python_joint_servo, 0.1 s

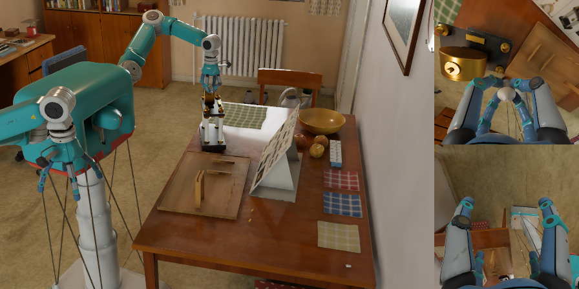R joints 87 101 -59 99 112 -111 -115, 359 -483 1209, -1 0 -100, -76 65 1, 126, tips 0 -73 123, 72 0 123, 0 72 123, -72 0 123. L joints 41 122 -48 111 -64 77 5, 299 552 1076, 0 0 -100, 100 -2 0, 21, tips 0 17 121, 17 0 121, 0 -17 121, -17 0 121. Torso joints 474. Base. Camera 1064 -1227 1847, -33 81 -48, 92 39 2
right.servo_j([1.519, 1.755, -1.032, 1.731, 1.956, -1.937, -2.015])
right.gripper.move(0.126)
right.move_thumb(0.000, -0.073, 0.123)
right.move_index(0.072, 0.000, 0.123)
right.move_middle(0.000, 0.072, 0.123)
right.move_ring(-0.072, 0.000, 0.123)
left.servo_j([0.711, 2.136, -0.841, 1.937, -1.120, 1.337, 0.085])
left.gripper.move(0.021)
left.move_thumb(0.000, 0.017, 0.121)
left.move_index(0.017, 0.000, 0.121)
left.move_middle(0.000, -0.017, 0.121)
left.move_ring(-0.017, 0.000, 0.121)
torso.move(0.474)
base.move(0.000, 0.000, 0.000)

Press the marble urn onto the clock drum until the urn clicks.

right.servo_j([1.518, 1.756, -1.033, 1.732, 1.956, -1.936, -2.016])
left.servo_j([0.738, 2.224, -0.914, 1.815, -1.043, 1.376, 0.011])
left.gripper.move(0.006)
left.move_thumb(0.000, -0.005, 0.107)
left.move_index(-0.016, 0.000, 0.098)
left.move_middle(0.000, 0.015, 0.097)
left.move_ring(0.016, 0.000, 0.098)
